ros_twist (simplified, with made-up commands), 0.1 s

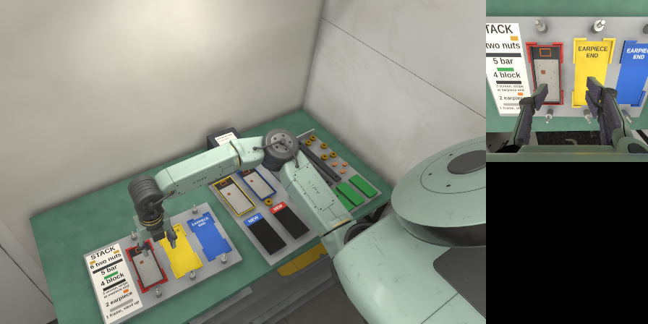R 616 375 91, 1 1 -100, -4 -100 -1, 67. Base. Camera 62 479 1021, 56 -39 -73, -53 -84 4

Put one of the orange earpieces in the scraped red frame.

twist: {linear: {x: -0.008, y: -0.236, z: 0.016}, angular: {x: 0.01, y: 0.03, z: 0.02}}
gripper: {position: 0.062}
cmd_vel: {linear: {x: 0.000, y: 0.000}, angular: {z: 0.00}}
